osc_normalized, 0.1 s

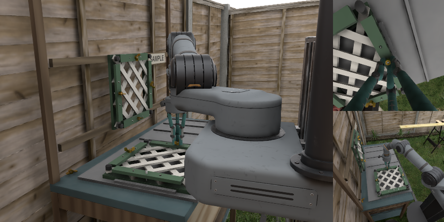R 379 -522 68, 0 0 -100, 26 -97 0, 19. Base. Camera 27 612 476, 32 -92 -22, -94 -33 -1

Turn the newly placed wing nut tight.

[0.000, 0.000, 0.000, 0.000, 0.000, 0.000, 0.53, 0.000, 0.000, 0.000]
